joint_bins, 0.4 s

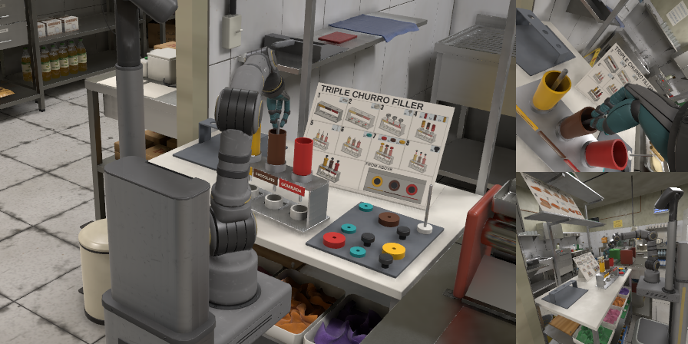R joints -57 -7 -29 99 -23 55 35, 454 153 255, 0 0 -100, 100 1 0, 4, tips 13 29 105, 19 42 106, 5 49 105. Torso joints 502. Base. Camera -981 -808 890, 74 53 -41, 59 -81 3

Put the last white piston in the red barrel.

131 130 125 107 134 145 119 62 128 125 128 128 136 128 128 133 128 128 128 128 128
